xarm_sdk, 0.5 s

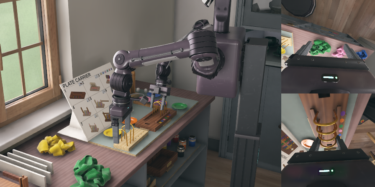R 397 -208 94, 6 30 -95, -98 20 0, 53. L 331 506 285, 0 0 -100, 0 100 0, 110. Base. Camera -159 1765 973, 29 -88 -36, -95 -32 0
right.set_servo_cartesian([396.9, -207.8, 94.1, -180.0, 18.0, -101.6])
right.set_gripper_position(411)
left.set_servo_cartesian([330.9, 506.4, 285.5, -179.8, -0.1, -179.9])
left.set_gripper_position(850)
base.move(0.0, 0.0, 0.0)

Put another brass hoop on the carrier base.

right.set_servo_cartesian([396.3, -208.5, 82.3, -180.1, 18.0, -101.6])
right.set_gripper_position(342)
left.set_servo_cartesian([331.4, 506.7, 285.2, -179.9, -0.1, -179.9])
base.move(-0.1, 0.0, 0.0)
